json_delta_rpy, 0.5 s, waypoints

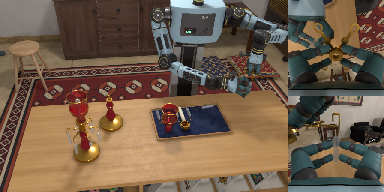R 468 275 199, 23 97 0, 97 -23 0, 12, tips 19 -14 108, 19 14 108, -19 14 108, -19 -14 108. L 397 278 245, 0 0 -100, -97 23 0, 22, tips 19 19 109, 19 -19 109, -19 -19 109, -19 19 109. Base. Camera 1699 -316 1118, -78 0 -62, 0 100 1

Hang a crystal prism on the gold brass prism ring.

{"right": {"position": {"x": -0.8, "y": 1.5, "z": -12.4}, "rotation": {"roll": -0.1, "pitch": 0.0, "yaw": 0.0}, "grip": 0.00, "thumb": {"thumb_x": 0.0, "thumb_y": 1.6, "thumb_z": -0.8}, "index": {"index_x": 0.0, "index_y": -2.5, "index_z": -1.4}, "middle": {"middle_x": 0.0, "middle_y": -3.3, "middle_z": -1.3}, "ring": {"ring_x": 0.0, "ring_y": 2.8, "ring_z": -1.5}}, "left": {"position": {"x": -0.3, "y": 0.1, "z": 0.2}, "grip": 0.06, "thumb": {"thumb_x": 0.0, "thumb_y": -8.0, "thumb_z": -4.7}, "index": {"index_x": 0.0, "index_y": 12.0, "index_z": -8.0}, "middle": {"middle_x": 0.0, "middle_y": 11.8, "middle_z": -7.8}, "ring": {"ring_x": 0.0, "ring_y": -12.0, "ring_z": -7.8}}}
